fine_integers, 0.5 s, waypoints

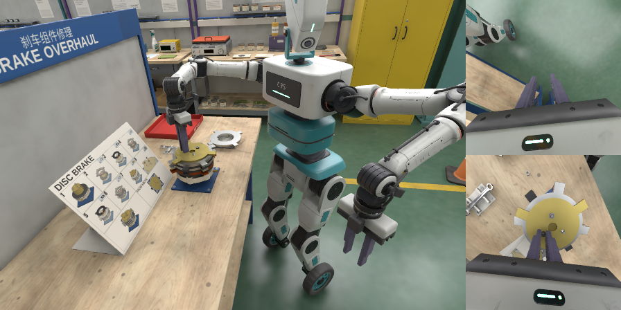R 522 -142 158, 0 1 -100, -7 100 1, 12. L 299 520 68, -1 1 -100, 0 100 1, 36. Base. Camera 792 772 707, -40 -74 -54, -86 50 -6
52177,-14211,15759,1091,-31395,-81,1229,29944,52039,6812,-10,-31333,-83,3596,0,0,0

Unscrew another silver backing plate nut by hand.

52067,-14205,15847,7625,-30473,-81,2728,29928,52050,6790,-10,-31336,-81,3596,-21,-1,1
